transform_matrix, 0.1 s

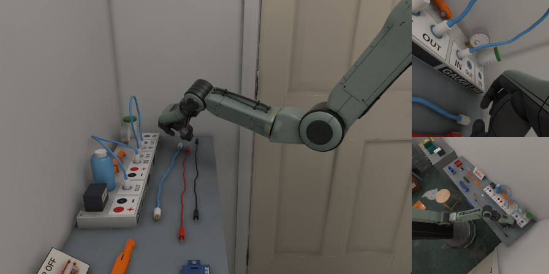R 770 -71 43, 14 -51 -85, 99 6 13, 12, tips 22 34 129, 23 79 130, 8 52 89, -14 48 80. Base. Camera 106 768 467, 51 -77 -37, -84 -55 0
matrix: 0.010 0.990 0.141 0.770 0.856 0.064 -0.513 -0.071 -0.517 0.126 -0.847 0.043; gripper: 0.012; thumb: 0.022 0.034 0.129; index: 0.023 0.079 0.130; middle: 0.008 0.052 0.089; ring: -0.014 0.048 0.080
base: 0.000 0.000 0.000

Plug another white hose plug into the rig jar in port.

matrix: -0.078 0.986 0.149 0.770 0.809 0.150 -0.568 -0.070 -0.582 0.076 -0.810 0.040; index: 0.023 0.078 0.130; ring: -0.013 0.049 0.080
